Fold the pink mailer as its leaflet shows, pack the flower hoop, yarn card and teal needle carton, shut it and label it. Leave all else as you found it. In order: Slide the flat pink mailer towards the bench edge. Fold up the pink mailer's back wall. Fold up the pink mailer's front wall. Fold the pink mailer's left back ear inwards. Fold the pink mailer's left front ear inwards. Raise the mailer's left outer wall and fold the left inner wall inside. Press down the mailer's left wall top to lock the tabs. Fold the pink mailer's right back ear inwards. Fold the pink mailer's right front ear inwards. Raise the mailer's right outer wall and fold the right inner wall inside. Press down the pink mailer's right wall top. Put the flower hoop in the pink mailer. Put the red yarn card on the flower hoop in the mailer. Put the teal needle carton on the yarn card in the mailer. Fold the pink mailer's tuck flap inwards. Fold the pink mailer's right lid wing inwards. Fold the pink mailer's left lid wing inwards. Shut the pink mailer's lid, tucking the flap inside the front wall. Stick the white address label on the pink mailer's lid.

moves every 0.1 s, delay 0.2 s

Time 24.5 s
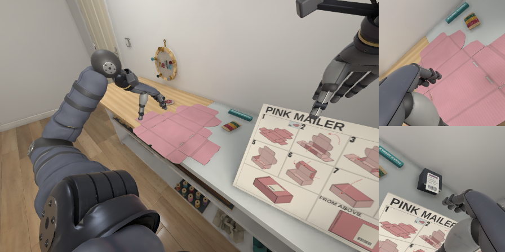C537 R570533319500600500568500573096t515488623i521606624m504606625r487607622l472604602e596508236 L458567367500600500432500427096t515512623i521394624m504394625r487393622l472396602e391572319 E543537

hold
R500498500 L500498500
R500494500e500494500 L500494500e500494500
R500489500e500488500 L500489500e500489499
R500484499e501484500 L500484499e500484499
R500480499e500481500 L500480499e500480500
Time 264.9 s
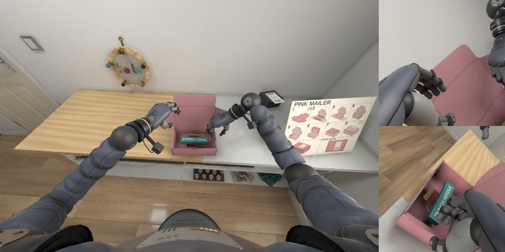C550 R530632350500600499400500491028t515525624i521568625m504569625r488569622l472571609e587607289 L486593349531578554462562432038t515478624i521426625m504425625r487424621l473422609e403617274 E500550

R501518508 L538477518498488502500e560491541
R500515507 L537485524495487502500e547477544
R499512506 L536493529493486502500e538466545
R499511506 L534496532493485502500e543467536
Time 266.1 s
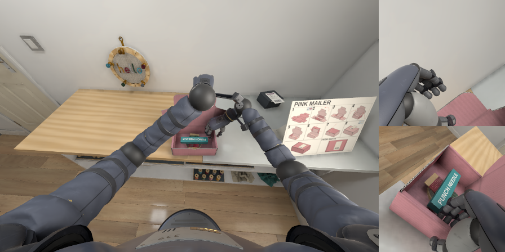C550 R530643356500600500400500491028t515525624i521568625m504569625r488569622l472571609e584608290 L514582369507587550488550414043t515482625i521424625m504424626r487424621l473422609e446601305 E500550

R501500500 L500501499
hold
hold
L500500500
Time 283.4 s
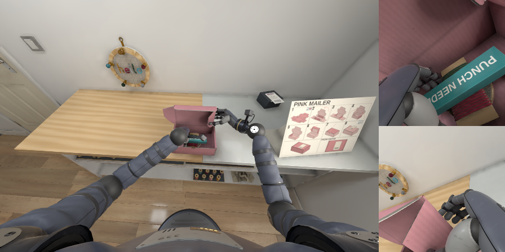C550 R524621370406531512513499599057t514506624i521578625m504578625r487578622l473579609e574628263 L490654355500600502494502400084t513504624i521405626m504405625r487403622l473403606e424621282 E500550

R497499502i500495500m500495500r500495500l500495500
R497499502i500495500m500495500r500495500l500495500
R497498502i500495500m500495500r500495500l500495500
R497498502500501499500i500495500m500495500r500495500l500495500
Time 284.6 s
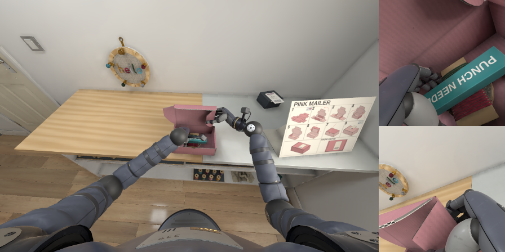C550 R521618371407534513514499599039t514505624i521559626m504559625r487560622l473561609e572628265 L490654355500600502494502400084t513504624i521405626m504405625r487403622l473403606e424621282 E500550

R496499501t501510500i500498499m500499499r500494500l500495500
Rt502519500i500496498m500499499r500496500l500497500
Rt502525498i500493497m500497498r500497499
Rt502522497i500492496m500496498r501495498l501498499
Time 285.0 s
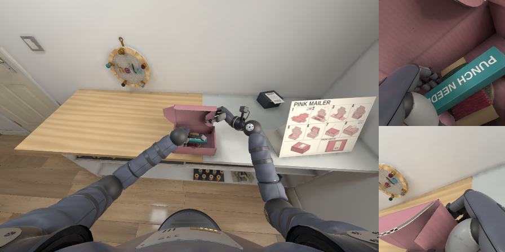C550 R520618371407534514515499599032t514508624i521555625m504556625r487554622l472555610e571628265 L490654354500600502494502400084t513504624i521405626m504405625r487403622l473403606e424621282 E500550

R500501501t501519496i499489496m500492498r501494497l501497499
Rt500512497i499487496m500492499r501494498l500499500
Rm500493500
Rt500511498i499488496m500494499r501496498
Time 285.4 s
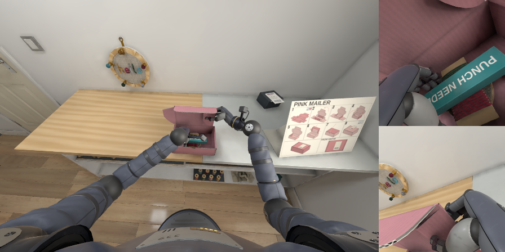C550 R520618371407534514515499599005t516528623i520548623m504550623r488551621l473553609e571628265 L490654354500600502494502400084t514504624i521405626m504405625r487403622l473403606e424621282 E500550

Rt501514497i499488496m500493499r501496498l500499500
Rt501512498i500492497m500495499r500497499
Rt501504499i502497499m500499499r500499500l500500499
Rt501500499i502502500m500502499r500502501l500502500
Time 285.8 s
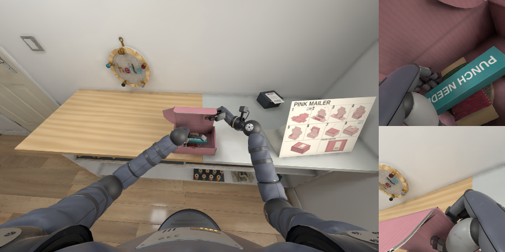C550 R520618371407534514515499599005t515526624i518545624m503547625r488549620l473553609e571628265 L490654355500600502494502400084t514504624i521405626m504405625r487403622l473403606e424621282 E500550

Rt500499499i501506501m500504499r500503500l500503500
Rt500498499i501507501m500504500r500505500l500504501
Rt500497500i500505500m500505500r500505500l500505500
Rt500489501i500518501m500522501r500519501l500516500
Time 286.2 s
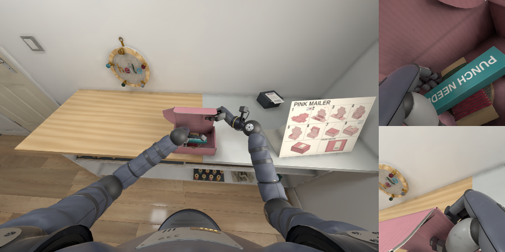C550 R520618371407534514515499599010t515524623i521549624m503550624r488551621l473555609e571628265 L490654355500600502494502400084t514504624i521405626m504405625r487403622l473403606e424621282 E500550

Rt500482501i500518501m500528501r500521501l499519501
Rt500482500i500521501m501518500
Rt500487500i500513500m501509500r500511500l500511499
Ri500508500
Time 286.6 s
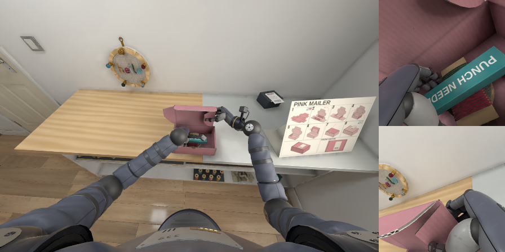C550 R520618371407534514515499599051t515507624i521570626m503576625r488572622l472574610e571628265 L490654355500600502494502400084t514504624i521405626m504405625r487403622l473403606e424621282 E500550

Rt501498500
Rt501501500
Rt501503500
Rt501505500
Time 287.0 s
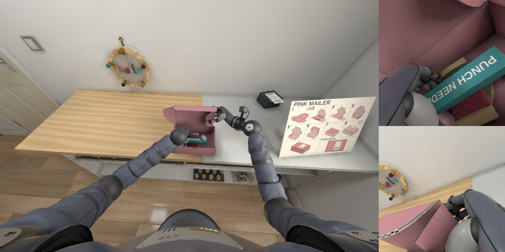C550 R520618371407534514515499599062t515501624i521577626m504578625r488578622l472580609e571628265 L490654355500600502494502400084t514504624i521405626m504405625r487403622l473403606e424621282 E500550

Rt500505500
Rt500505501
Rt500505501
Rt500505501
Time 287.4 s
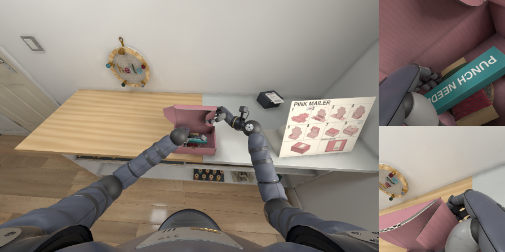C550 R520618371407534514515499599058t516505624i521577626m504578625r488578622l472580609e571628265 L490654355500600502494502400084t514504624i521405626m504405625r487403622l473403606e424621282 E500550

Rt500505500
hold
Rt499503500
hold
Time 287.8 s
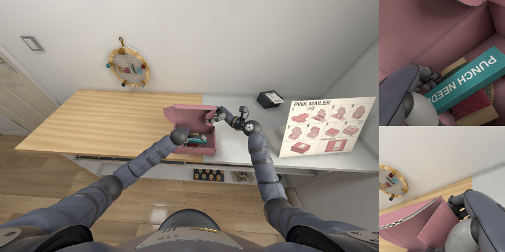C550 R520618371407534514515499599053t516509625i521577626m504578625r488578622l472580609e571628265 L490654355500600502494502400084t514504624i521405626m504405625r487403622l473403606e424621282 E500550

Rt499502500
hold
Rt499502499
Rt499501499
hold
R501501501
R506501501
R512500501
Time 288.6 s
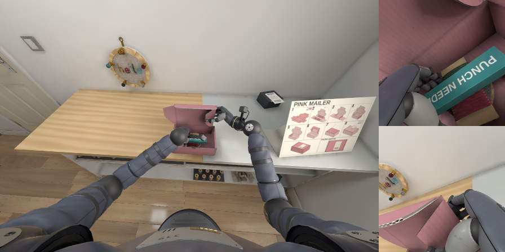C550 R520618371407534514515499599053t515509624i521577626m504578625r488578622l472580609e572628265 L490654355500600502494502400084t514504624i521405626m504405625r487403622l473403606e424621282 E500550

R516500500t500500501
R519501499
R525501498
R529501498t501501500
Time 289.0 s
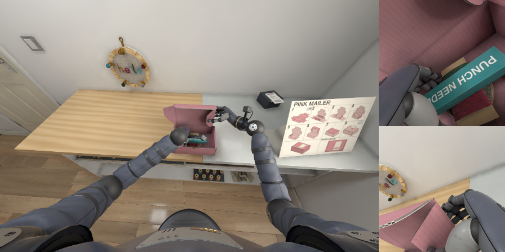C550 R525618371407534514515499599053t514509624i521577626m504578625r488578622l472580609e575627264 L490654355500600502494502400084t514504624i521405626m504405625r487403622l473403606e424621282 E500550

R520500499
Rt501502500
Rt500504500
R499501502t500505500
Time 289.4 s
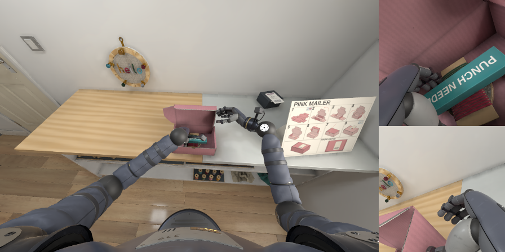C550 R535618370407534514515499599052t515510624i521577626m504578625r488578622l472580609e580626262 L490654355500600502494502400084t513504624i521405626m504405625r487403622l473403606e424621282 E500550

Rt500505500
hold
R502500500500500499500t500497500i500505500m500505500r500505500l500505500 L499507499
R512500494501499498500t500487500i500514500m500513500r500514500l501510500 L499499499502500500500
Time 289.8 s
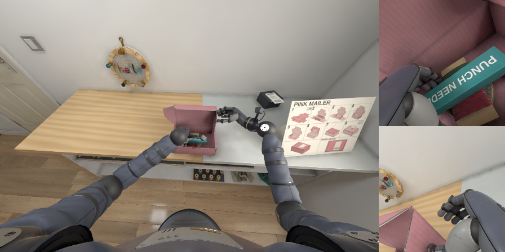C550 R535618370407534514515499599048t515515625i521577626m504578625r488578622l472580609e580626262 L490654355500600502494502400084t513504624i521405626m504405625r487403622l473403606e424621282 E500550

R523500487502499496500t500482500i500518500m500518500r500518500l500514498 L500490499503499500500
R521499475504498491500 L502480499506499500500t501500500i500499500
R513498465507496487500l500506498 L505473497508500500500
R508498461508495485500l500504499 L508470495509500500500
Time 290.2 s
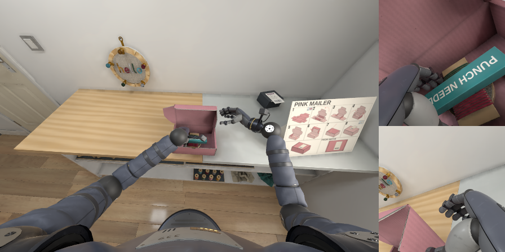C550 R541618365409538514514496599076t515501625i521593626m504593626r488593622l473592608e586625256 L490651354500600504495504400083t515502625i521405626m504404625r487403622l473403606e424620281 E500550

R507498461508496485500 L510469494510500499500e501499503
R508499462508496485500e514495466 L505468490511500499500
R506499464508496485500e512494467 L497469486511500499500
R496498471506499485500e506496474 L485473484509501497500
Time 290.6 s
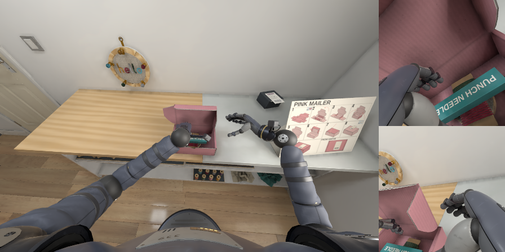C550 R546618346420559515504480598084t515497624i521596626m504596625r488597622l473596607e593623241 L494635351501598521494521402084t515503625i521404626m504404625r487403622l473403606e423620282 E500550

R486497479505503485500 L475478484507503494500
R479497484506505484500 L466486490502506490500
R477498486506506484500 L462492496498508488500
R477498487505506485500 L462493498496508487500
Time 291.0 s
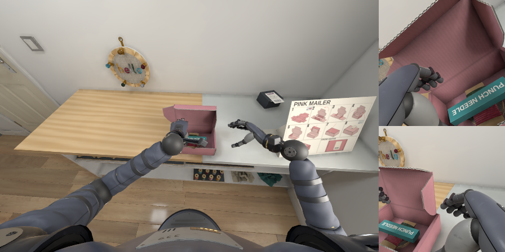C550 R543617337435572522501472596084t515497624i521596626m504596625r488597622l473595607e592623232 L486626346509595531493532405084t515503625i521404626m504404625r487403622l473403606e409619275 E500550

R479497487505505486500 L463493498496508486500
R481497487506499490500 L463493498496508486500e447469476
R480499489507494494500 L463493499497507486500
R476501498505496494500 L465494507497502485500
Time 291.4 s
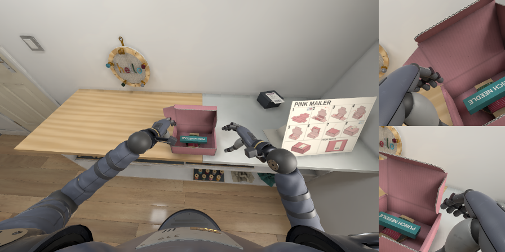C550 R534616330454582533499462593084t515497624i521596626m504596625r488597622l473595607e584627229 L469622344534591522486528405084t515503625i521404626m504404625r487403622l473403606e387609264 E500550

R472502506502502492500 L468495514497496485500
R475501508501506491500 L474497515497495487500
R480500506501508491500e470509514 L480499512498496490500
R484500505501508491500e481505516 L484498509498496492500
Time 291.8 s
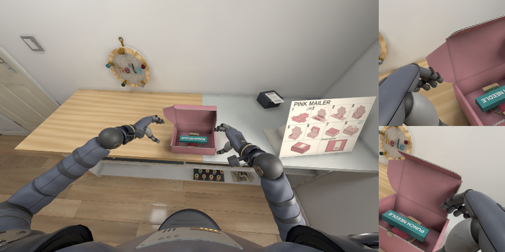C550 R524617331462585537495458591084t515497624i521596626m504596625r488597622l473595607e572631232 L456620348551584520493527404084t515503625i521404626m504404625r487403622l473403606e375599257 E500550

R484500505501508491500e484504519 L485498508498496492500
R478501507501509489500e480503525 L479498512497495489500
R471502510501510487500e478502533 L472498517497494486500
R469503512501510487500e479499539 L477498520497493485500
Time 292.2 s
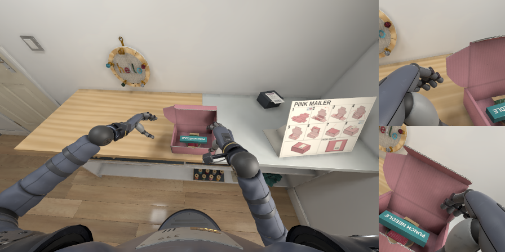C550 R515617334482589542501457590084t515497624i521596626m504596625r488597622l473595607e563633241 L447618353563575520504523403084t515503625i521404626m504404625r487403622l473403606e371595255 E500550

R473506514499509488500e484496542 L487499521497493484500
R487518522493505494500e500491545 L495499523497493484500
R500529528488502499500e516488543 L499500521497493486500
R505521520491500500500e515491526 L501500513498496491500
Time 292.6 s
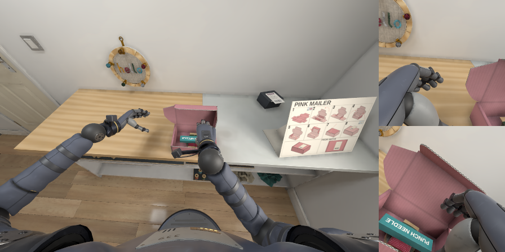C550 R505620339502591542505458590084t515497624i521596626m504596625r488597622l473595607e558631259 L441617362575561524517517403084t515503625i521404626m504404625r487403622l473403606e373596256 E500550

R503507507e506496508
L499499499
hold
hold
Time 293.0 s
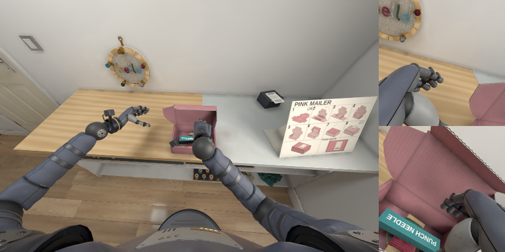C550 R506627346502594533505467594084t515497625i521596626m504596625r488597622l473595607e562629266 L441617366580553526523512404084t515503625i521404626m504404625r487403622l473403606e374598257 E500550

hold
hold
R500499499 L501500500
hold
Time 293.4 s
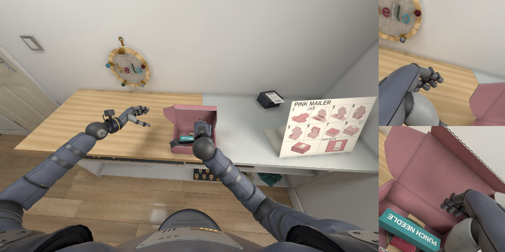C550 R506627346502594533505467594084t515497625i521596626m504596625r488597622l473595607e562629266 L441617366580553526523512404084t515503625i521404626m504404625r487403622l473403606e374598257 E500550

hold
hold
R503510507496500501500e508494512 L499500510498497493500
R505519514492501501500e516489522 L498500519497494487500
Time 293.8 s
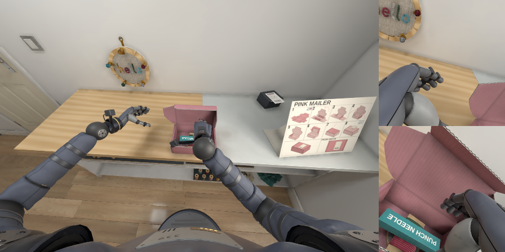C550 R506627346502594533505467594084t515497625i521596626m504596625r488597622l473595607e562629266 L441617366580553526523512404084t515503625i521404626m504404625r487403622l473403606e374598258 E500550

R508523517491501501500e512491517 L498501524497493484500
R509524514491500501500e505496507 L499501523497494485500
R509525508491500500500e503498502 L499500513498497491500
R510525504491500500500
